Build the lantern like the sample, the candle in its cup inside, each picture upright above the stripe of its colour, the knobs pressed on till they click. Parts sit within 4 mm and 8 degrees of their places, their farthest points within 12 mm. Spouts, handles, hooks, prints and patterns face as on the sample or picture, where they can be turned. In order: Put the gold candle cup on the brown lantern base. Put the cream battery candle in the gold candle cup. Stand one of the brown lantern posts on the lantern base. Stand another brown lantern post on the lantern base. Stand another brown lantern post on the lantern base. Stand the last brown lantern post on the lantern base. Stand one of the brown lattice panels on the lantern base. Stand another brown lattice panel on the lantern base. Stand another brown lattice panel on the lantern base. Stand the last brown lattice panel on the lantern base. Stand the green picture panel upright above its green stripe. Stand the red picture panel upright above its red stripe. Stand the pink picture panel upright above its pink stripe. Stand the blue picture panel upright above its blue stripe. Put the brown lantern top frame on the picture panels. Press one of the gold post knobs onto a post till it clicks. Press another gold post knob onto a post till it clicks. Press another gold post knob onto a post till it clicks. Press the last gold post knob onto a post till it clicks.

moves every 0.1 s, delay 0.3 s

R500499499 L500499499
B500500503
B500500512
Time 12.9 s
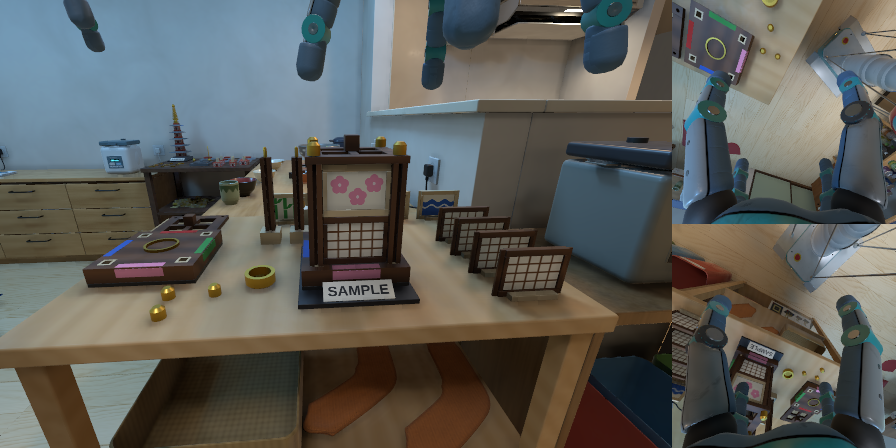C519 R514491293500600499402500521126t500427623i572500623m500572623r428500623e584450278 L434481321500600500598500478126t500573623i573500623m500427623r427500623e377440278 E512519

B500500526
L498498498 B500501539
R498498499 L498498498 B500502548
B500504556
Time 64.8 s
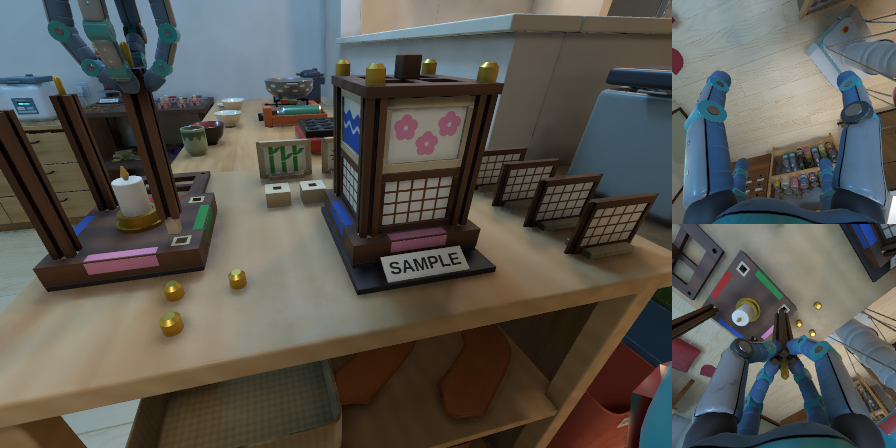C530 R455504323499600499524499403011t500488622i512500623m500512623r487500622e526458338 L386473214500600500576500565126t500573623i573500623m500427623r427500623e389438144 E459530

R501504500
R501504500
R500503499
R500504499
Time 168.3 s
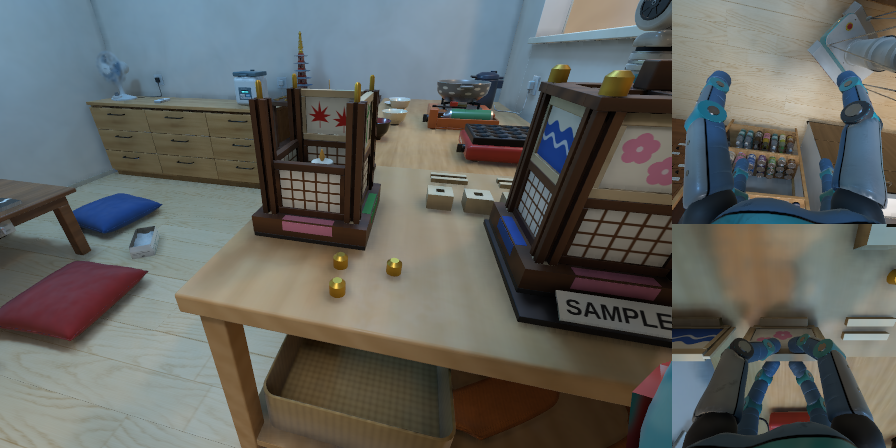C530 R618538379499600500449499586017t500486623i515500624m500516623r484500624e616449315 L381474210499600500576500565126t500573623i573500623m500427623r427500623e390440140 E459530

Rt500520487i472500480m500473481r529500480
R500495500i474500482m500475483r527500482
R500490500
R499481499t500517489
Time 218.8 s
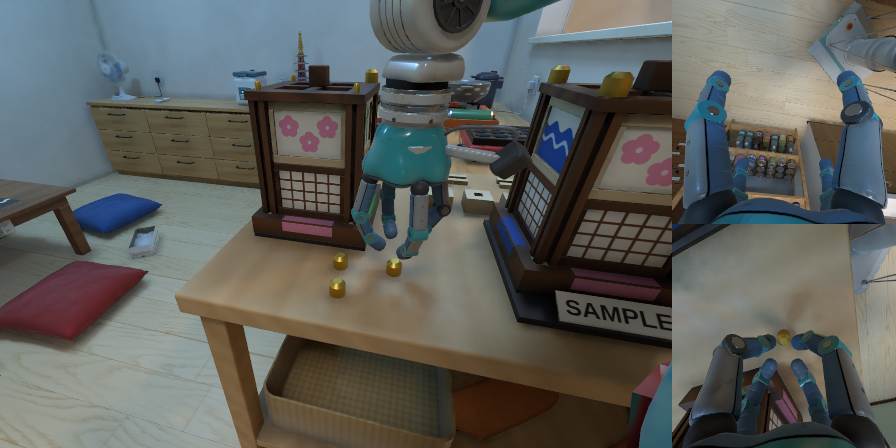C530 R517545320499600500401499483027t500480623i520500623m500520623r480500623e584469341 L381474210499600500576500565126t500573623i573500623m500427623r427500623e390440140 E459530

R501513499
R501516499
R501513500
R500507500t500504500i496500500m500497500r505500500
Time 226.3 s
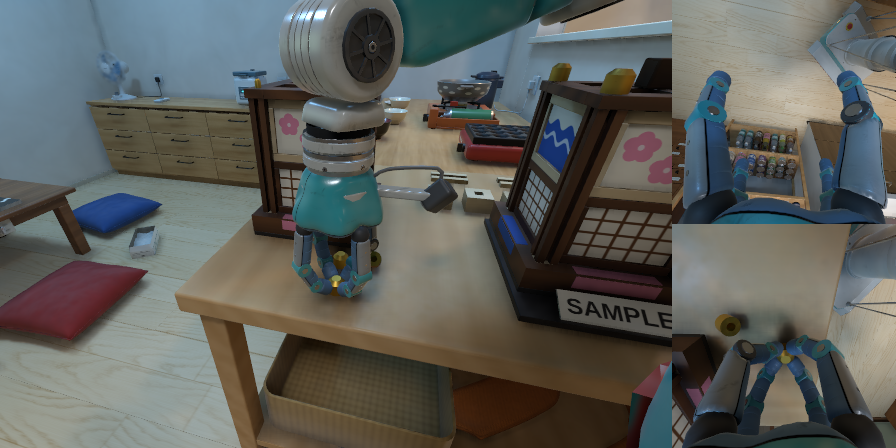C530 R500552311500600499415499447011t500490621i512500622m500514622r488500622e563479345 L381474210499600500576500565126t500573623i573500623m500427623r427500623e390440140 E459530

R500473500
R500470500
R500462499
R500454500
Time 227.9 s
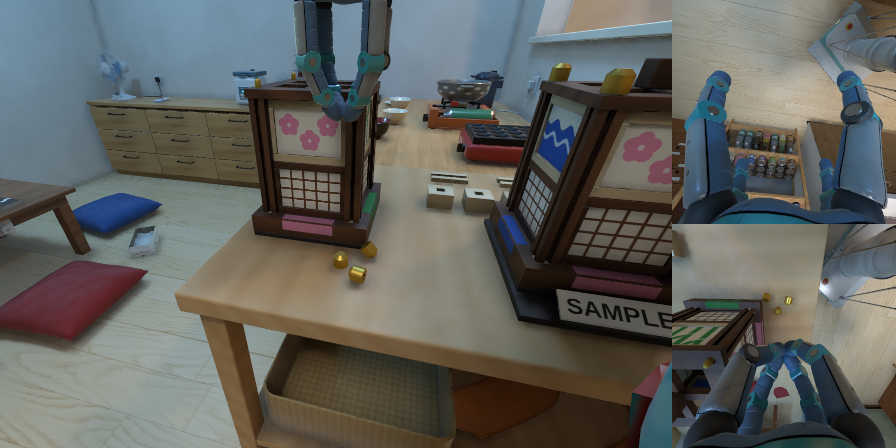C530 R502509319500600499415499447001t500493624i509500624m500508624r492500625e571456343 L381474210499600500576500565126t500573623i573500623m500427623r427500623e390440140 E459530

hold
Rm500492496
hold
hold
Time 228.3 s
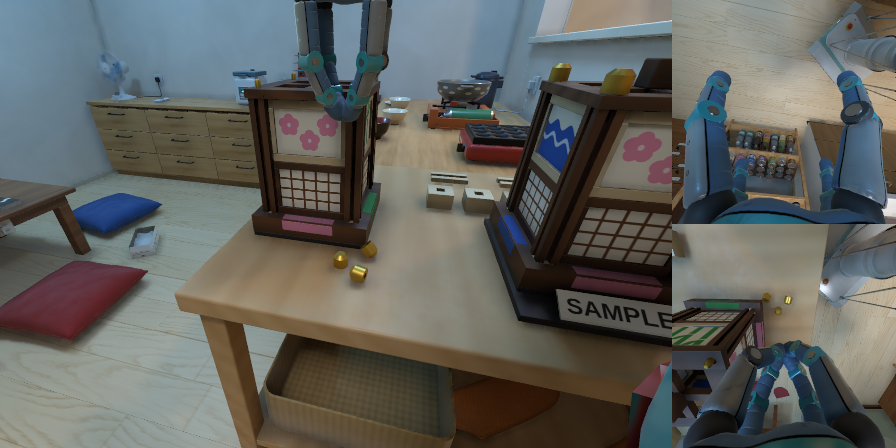C530 R502509320500600499415499447000t500494624i507500625m500506624r493500625e571456343 L381474210499600500576500565126t500573623i573500623m500427623r427500623e390440140 E459530

Rt500505497r510500495
hold
Ri491500496r509500495
hold
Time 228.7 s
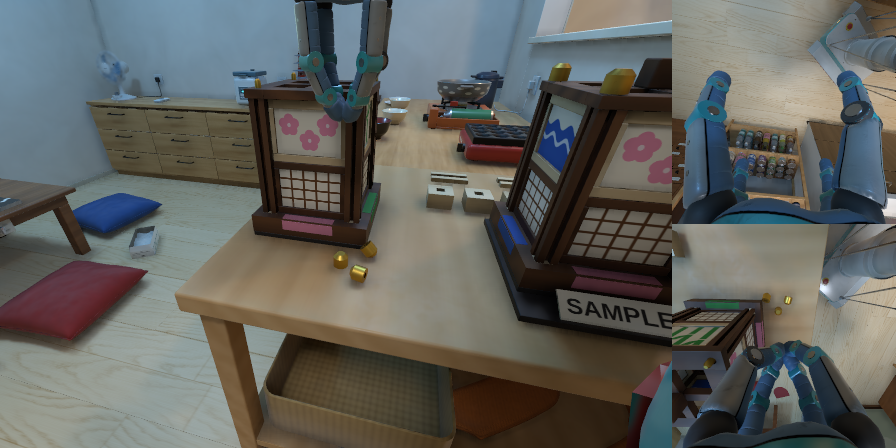C530 R502509320500600499415499447000t500494624i508500625m500506625r493500625e571456343 L381474210499600500576500565126t500573623i573500623m500427623r427500623e390440140 E459530

Ri492500495
Rt500504497 Li504500498r496500498
Li512500494r488500494
Rm500492495 Li515500492r485500492
Ri492500496 Li516500491r484500491
Rr508500495 Li513500491r487500491
Rm500493496 Li510500492r490500492
hold
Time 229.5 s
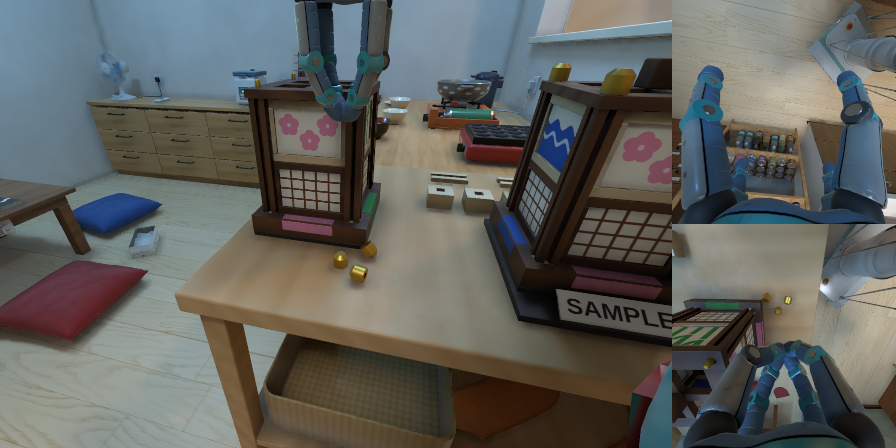C530 R502509320500600499415499447000t500493623i508500624m500506624r493500625e571456343 L381474210499600500576500565126t500573623i582500619m500427623r418500619e390440140 E459530

hold
R502497498500502500500r508500496 Lt500495500m500505500
R503496497500504500500 Lt500488500m500512500
R504496496500508500500 Lt500488500m500512500
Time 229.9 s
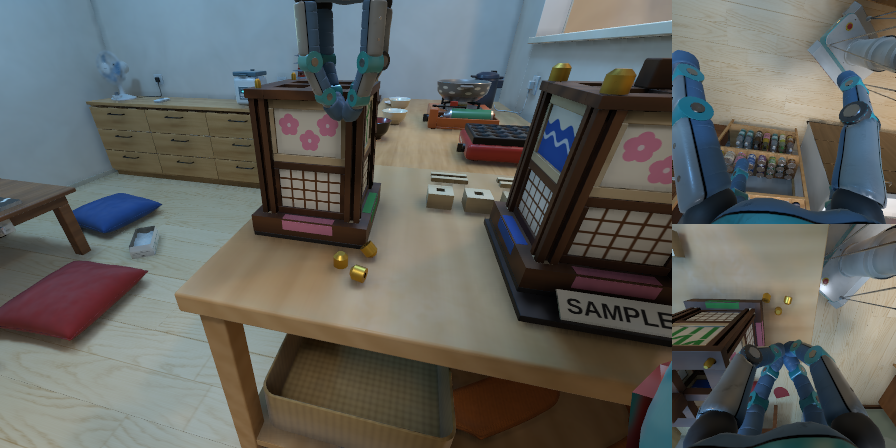C530 R502509320500600499415499447000t500494623i508500624m500506624r493500624e571456343 L381474210499600500576500565126t500573623i595500610m500427623r405500610e390440140 E459530

R505497495500512500500t500504498 Lt500490500m500511500
R507499495500515500500i493500496 Lt500493500m500511500
R507502495500517500500t500503498m500494496r507500496 Lt500495500m500511500
R506505495500518500500t500499499i498500498m500499498r502500498 Lt500495500m500511500
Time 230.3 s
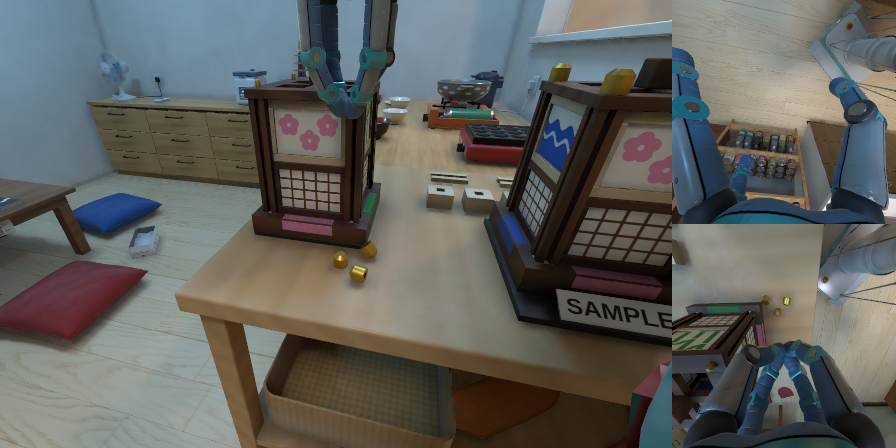C530 R503508319500600499412499452000t500494623i508500624m500506624r493500624e572455343 L381474210499600500576500565112t500563624i596500608m500437624r404500608e390440140 E459530

R503507497500518500500t500491500i507500499m500508499r492500499 Lt500494500m500511500
R502507499500518500500t500486499i513500499m500514499r486500499 Lt500493500m500511500
R501507499500518500500t500487500i513500500m500514500r486500500 Lt500492500m500512500
R501507499500517500500r490500500 Lt500492500m500512500
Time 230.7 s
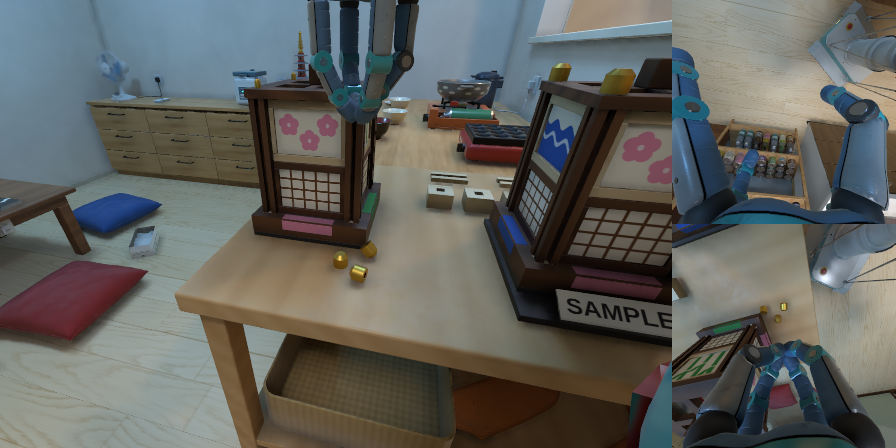C530 R505509317499600499403499475000t500493623i508500624m500507624r492500624e574455342 L381474210499600500576500565092t500555624i596500608m500449623r404500608e390440140 E459530

R501507499500517500500t500497500i504500500m500505500r496500500 Lt500492500m500512500
R501508499500518500500i501500500m500501500 Lt500493500m500513500
R501509499500518500500t500501500 Lt500488500m500513500
R501509499500518500500r501500500 Lt500488500m500506500
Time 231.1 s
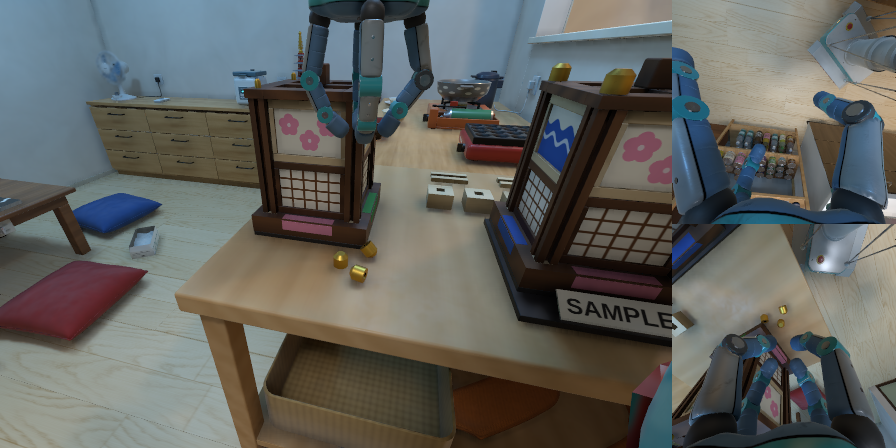C530 R506513316499600499400500502027t500480623i520500623m500520623r480500623e574456342 L381474210499600500576500565071t500546624i596500608m500462624r404500608e390440140 E459530

R501512499500517500500 Lt500487499m500506499
R501526499500511500500e498509502 Lt500489499m500502499
R500540500i499500500m500499501r501500500 Lt500490496i498500502m500518493r502500502
R500544500 Lt500497500i501500500m500502500r499500500
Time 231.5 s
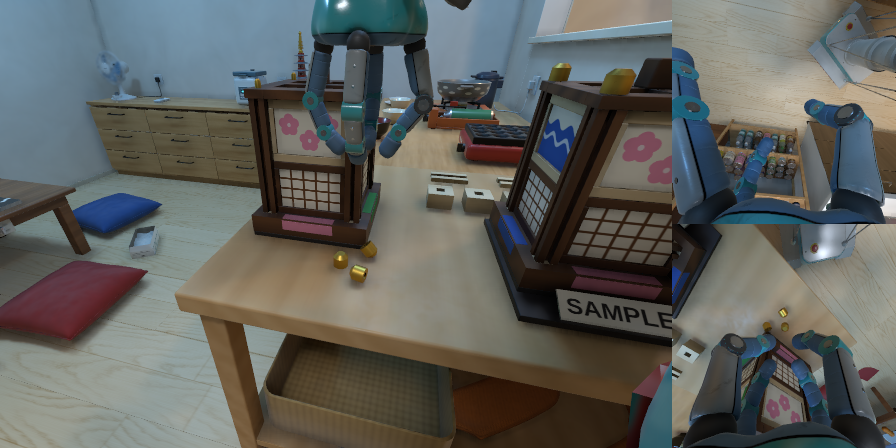C530 R506517316500600499404500529028t500479623i521500623m500521623r479500623e574458343 L381474210499600500576500565046t500534624i596500608m500475624r404500608e390440140 E459530

R501539500m500499500 Lt500494498i499500501m500508497r500500501
R501527499 Lt500484493i497500503m500519489r503500503
R501516499 Lt500501501i499500500m500498501r501500500
R500507499 Lt500503503i502500498m500491504r499500499
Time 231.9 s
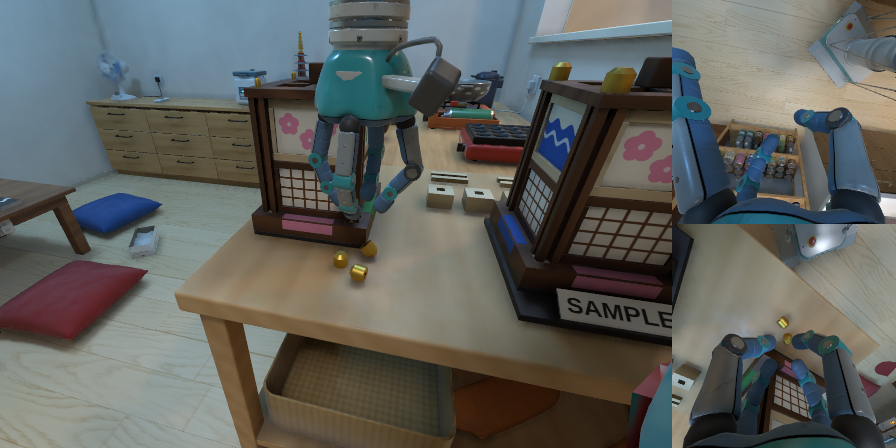C530 R506533316500600499408500539027t500480623i520500623m500520624r480500623e572465344 L381474210499600500576500565024t500523621i596500609m500485620r404500609e390440140 E459530

hold
Lt500503502i502500498r497500497
Li502500498
R501499500
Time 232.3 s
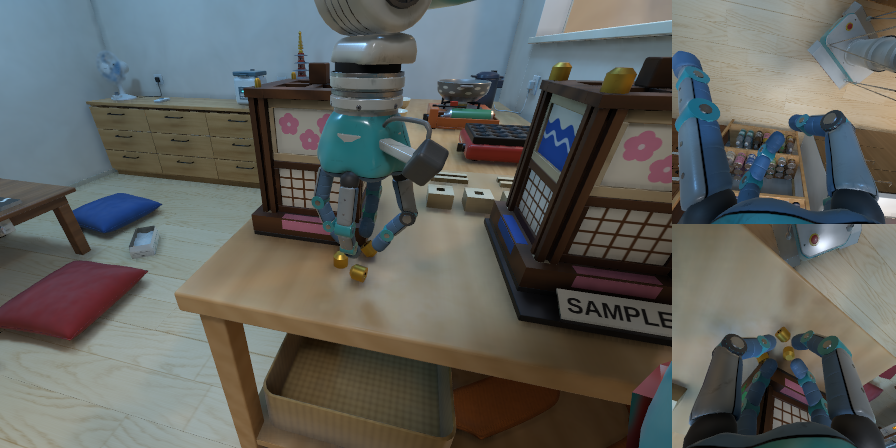C530 R506542316500600499408500539026t500480623i520500623m500520623r480500623e571470344 L381474210499600500576500565017t500519621i593500611m500488620r406500611e390440140 E459530

R501505501 Li502500498r498500498
R500512500501501500500
R500518500 Li502500498
R500520500 Li504500496
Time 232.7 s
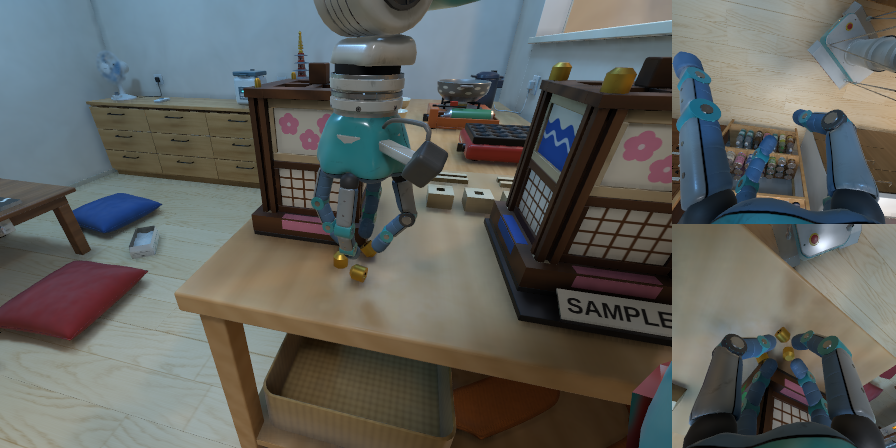C530 R506542316500600499408500539026t500480623i520500623m500520623r480500623e571470344 L381474210499600500576500565029t500522623i593500612m500479623r406500610e390440140 E459530

R501516499 Lr498500498
R501510499
hold
R500500500 Lr498500498
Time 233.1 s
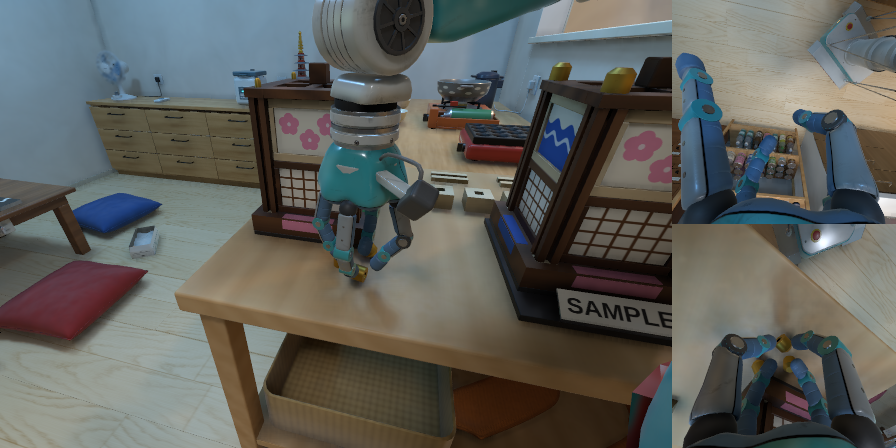C530 R506549316500600500408500540026t500480623i520500623m500520623r480500623e571475344 L381474210499600500576500565029t500522623i592500613m500479623r406500611e390440140 E459530

Rt500503501i496500500m500496500r504500500
Rt500504501i495500500m500495500r505500500
Rt500504500i495500500r505500500 Lr498500498
Rt500505500i494500500m500495500r506500500
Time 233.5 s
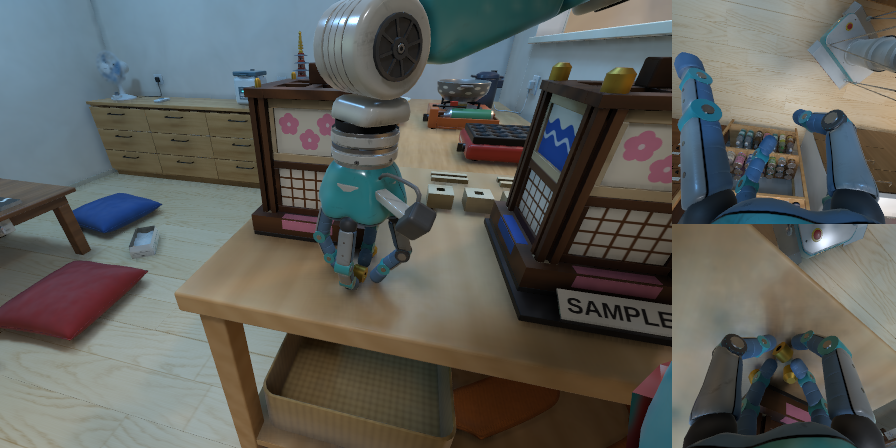C530 R506552316500600500408500539026t500480623i520500623m500520623r480500623e570477344 L381474210499600500576500565029t500522623i592500612m500479623r407500611e390440140 E459530

Rt500506500i494500500m500495500r506500500
Ri494500500m500495500r506500500 Lr498500498
Rt500501499i497500498m500498499r503500498 Lr498500498
Rt500505496i490500494m500490494r510500494
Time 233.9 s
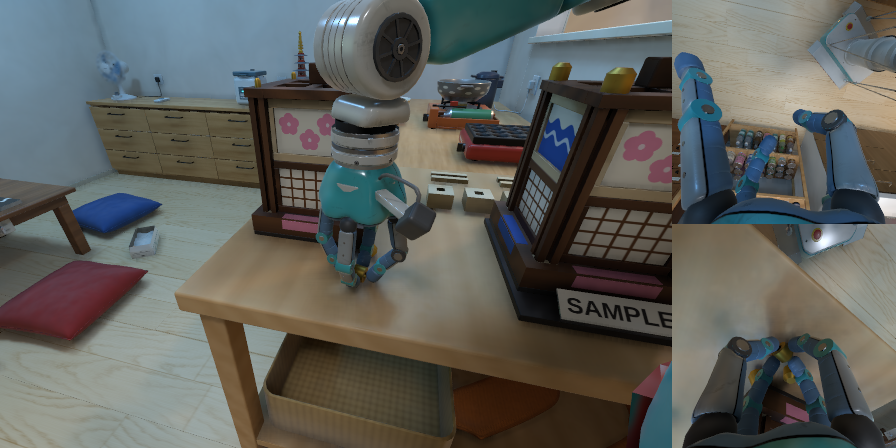C530 R506552316500600500408500539017t500484623i515500624m500515623r485500623e570477344 L381474210499600500576500565029t500522623i592500612m500479623r408500612e390440140 E459530

Rt500511493i483500489m500483490r518500489
Rt500514492i479500487m500480487r522500487
Rt500512493m500481488 Lr496500497
Rt500511494
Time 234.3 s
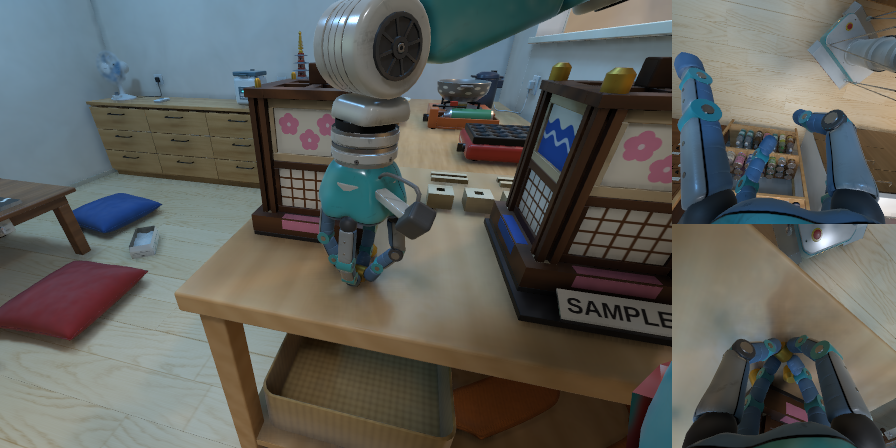C530 R506552316500600500408499539014t500486623i514500624m500513624r486500624e570477344 L381474210499600500576500565029t500522623i592500612m500479623r410500614e390440140 E459530

Rr520500488
Lr497500497
Lr497500497
Lr497500497
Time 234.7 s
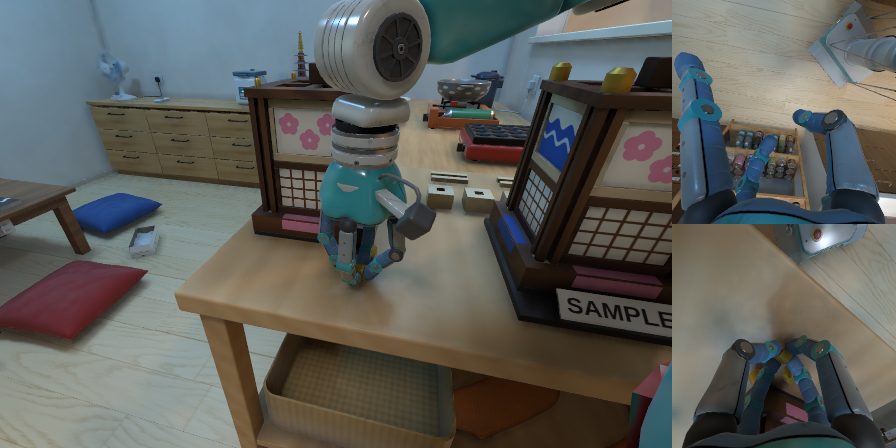C530 R506552316500600500408500539010t500489622i512500623m500513623r487500623e570477344 L381474210499600500576500565029t500522623i592500612m500479623r408500613e390440140 E459530

R500493499 Lr498500498
R500486499
R500483500500497500500
R501482500500493500500 Lr498500498
R499483500500489500500 Lr498500498
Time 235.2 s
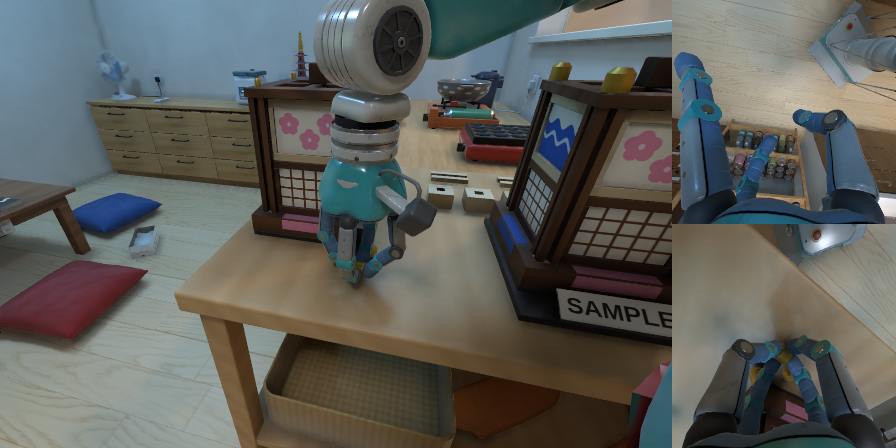C530 R506550316499600500408499539010t500489622i512500623m500513623r487500623e570476344 L381474210499600500576500565029t500522623i592500612m500479623r408500612e390440140 E459530

R497484499500485500500 Lr498500498
R495486499500482500500
R493488499500481500500
R491491499500481500500i481501489r521501488 Lr496500497
